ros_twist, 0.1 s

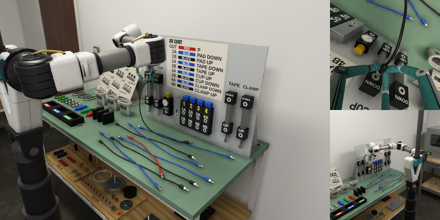R 702 61 286, 43 2 -90, -4 100 0, 8, tips 0 -16 199, 5 5 198, -5 5 198. Base. Camera -223 -933 668, 67 63 -38, 69 -72 1

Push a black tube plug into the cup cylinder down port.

twist: {linear: {x: 0.040, y: 0.001, z: 0.000}, angular: {x: 0.00, y: 0.00, z: 0.00}}
gripper: {position: 0.007}
thumb: {thumb_x: 0.000, thumb_y: 0.000, thumb_z: 0.000}
index: {index_x: 0.000, index_y: 0.000, index_z: 0.000}
middle: {middle_x: 0.000, middle_y: 0.000, middle_z: 0.000}
cmd_vel: {linear: {x: 0.000, y: 0.000}, angular: {z: 0.00}}
